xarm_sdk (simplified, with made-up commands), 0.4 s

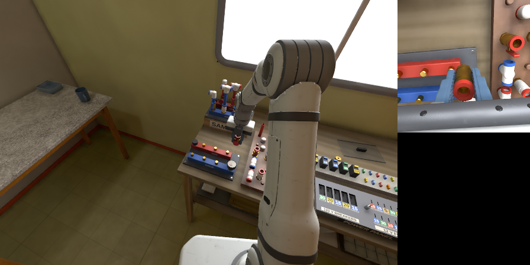R 583 21 105, -1 0 -100, -31 -95 1, 26. Base. Camera 4 156 743, 69 5 -72, 8 -100 0
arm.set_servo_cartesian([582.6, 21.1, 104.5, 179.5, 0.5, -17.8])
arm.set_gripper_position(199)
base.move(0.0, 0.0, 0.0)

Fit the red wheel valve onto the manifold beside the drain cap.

arm.set_servo_cartesian([600.0, 123.2, 93.0, 179.5, 0.5, -17.3])
arm.set_gripper_position(2)
